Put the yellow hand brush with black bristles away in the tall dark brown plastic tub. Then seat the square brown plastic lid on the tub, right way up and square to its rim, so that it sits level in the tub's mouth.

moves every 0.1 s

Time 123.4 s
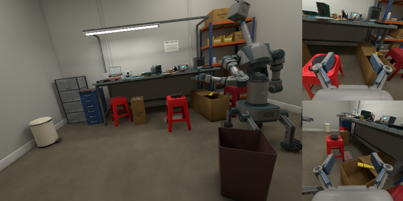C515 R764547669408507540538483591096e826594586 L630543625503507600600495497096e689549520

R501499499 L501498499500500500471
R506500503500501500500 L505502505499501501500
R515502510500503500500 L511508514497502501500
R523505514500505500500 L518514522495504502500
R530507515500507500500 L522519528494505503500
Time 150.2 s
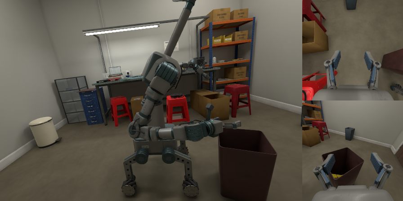C515 R591573398590507543543483411096e473580415 L642541585570571496494500400067e533503618

B488524561
B487526565
B487527569
B486528572
B485529575
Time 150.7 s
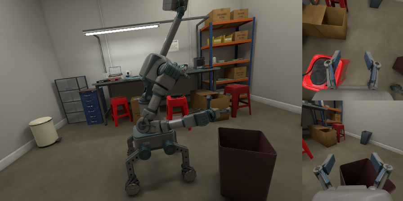C515 R602573441576507565565482426096e483580426 L602541635569571514520500402067e489503637

B485531577
B484532579
B484532581
B483532583
B483533584
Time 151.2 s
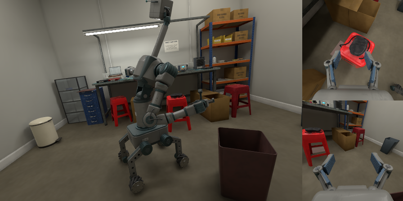C515 R600573488555507583583482447096e491580442 L547541674562571533547500412067e433503646

B483533584
B483533584
B483533584
B483533584
B483533583
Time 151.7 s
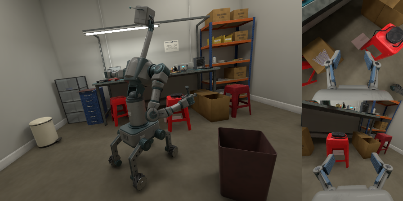C515 R582573540526507596595482476096e494580461 L472541699549571551572500431067e373503635

B484532582
B484531580
B484531578
B485530576
B486529573
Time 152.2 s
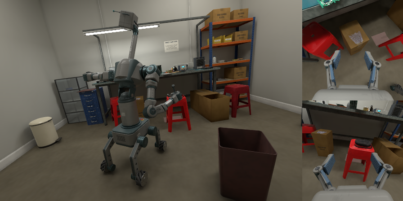C515 R548573584493507599598482508096e490580479 L392541698529571564591500459067e323503608

B486528570
B487526567
B488525563
B489523559
B489522555
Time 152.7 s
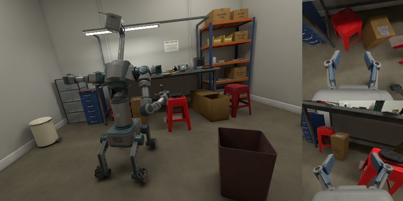C515 R514573607469507595593482532096e484580492 L335541680513571569598500482067e289503576

B490520550
B491518546
B493516541
B494514535
B495512530
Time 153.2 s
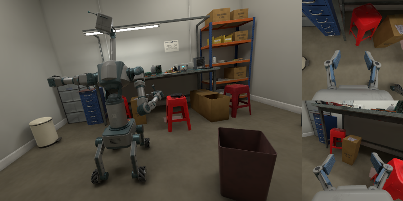C515 R490573618454507589587482546096e478580500 L301541661502571570600500498067e272503550

B495510525
B496508519
B498506513
B499503508
B500501503
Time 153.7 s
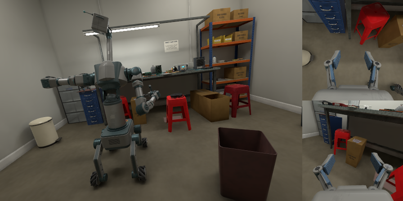C515 R481573621449507586584482551096e475580503 L290541654498571570600500503067e266503539

B505503500
B512507500
B520511500
B527516500
B533520500
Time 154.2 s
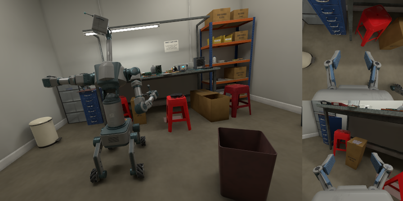C515 R475573631449507586584483551096e470580511 L285541663497571570600500504067e262503546

B539523500
B545525500
B550528500
B554530500
B557532500
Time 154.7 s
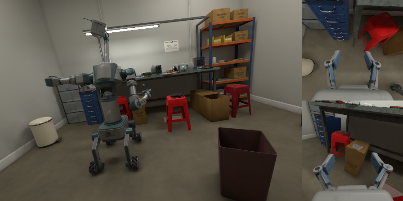C515 R460573657449507586584482551096e455580536 L269541690497571570600500504067e247503572

B558534500
B559534500
B560534500
B559534501
B557533501
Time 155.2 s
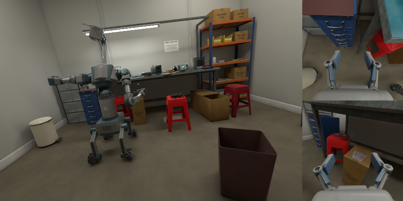C515 R440573690449507586584482551096e436580569 L249541722498571570600500504067e228503604

B555531500
B551529500
B546527500
B541524500
B536520500
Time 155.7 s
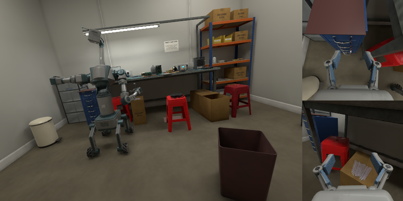C515 R425573716449507586584482551096e420580596 L234541748498571570600500504067e212503631

B529516500
B522513500
B515509500
B507505500
hold
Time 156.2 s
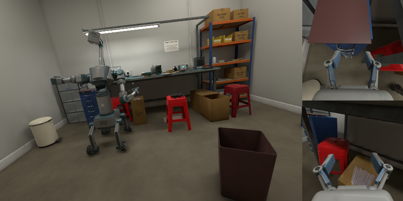C515 R419573725449507586584482551096e414580606 L229541757498571570600500504067e205503642

hold
hold
hold
hold
hold
hold
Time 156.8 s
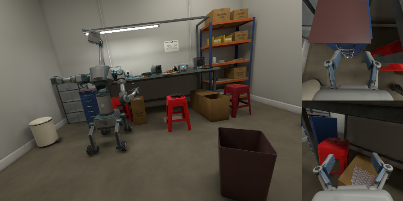C515 R420573724449507586584482551096e414580606 L229541757497571570600500504067e205503642

L500498501
L496495509500503500500
L491491518500506500500
L488489525500509500500
L485488530501510500500
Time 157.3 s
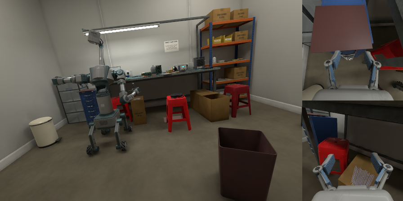C515 R420573724449507586584482551096e414580606 L224538766505571570600500493067e205504647

L483489534501511500500
L482489536501512500500
L481491537501512501500
L481493536501512501500
L484495531501510501500
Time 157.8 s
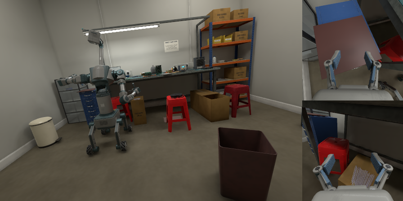C515 R420573724449507586584482551096e414580606 L214535784520571568596499473067e206510667

L488496525501508501500
L492497517501505501500
L495497511501503500500
hold
L500498501500500501500
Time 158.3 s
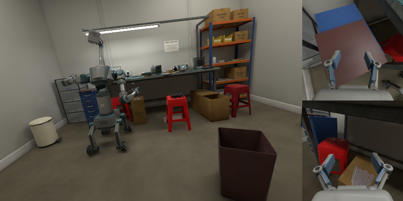C515 R420573724449507586584482551096e414580606 L210534793526571566593500463067e209512679

L500498499
hold
hold
hold
L503508503
L505518508
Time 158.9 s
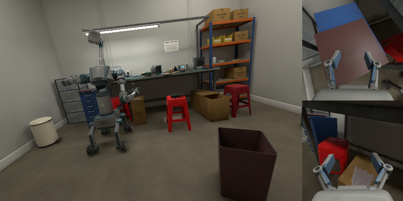C515 R420573724449507586584482551096e414580606 L210537794526571566593500463067e209512679

L507526512e505506512
L508530513
L507528512
L505526508
L503519504
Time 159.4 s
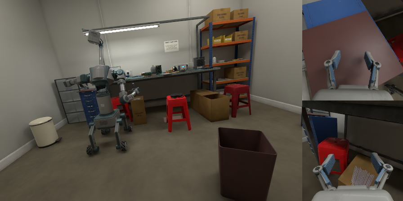C515 R420573725449507586584482551096e414580606 L213553800526571566593500463067e211517684

L501513501
L501508500
L501505499
L501501499
hold
hold
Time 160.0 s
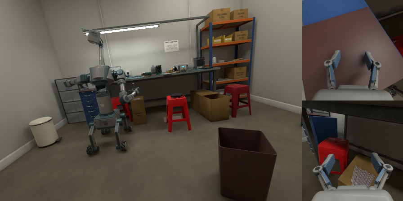C515 R420573724449507586584482551096e414580606 L213557801526570566593500464068e212518685

L504502492
L507502485
L507503482
L507503483
L506503485
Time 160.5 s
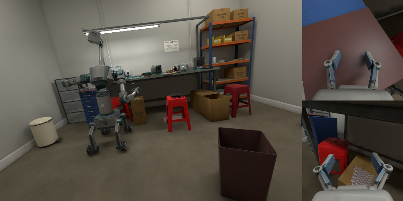C515 R420573724449507586584482551096e414580606 L216557794526570567593500464068e209517677

L504503489
L503503494
hold
hold
L501494497
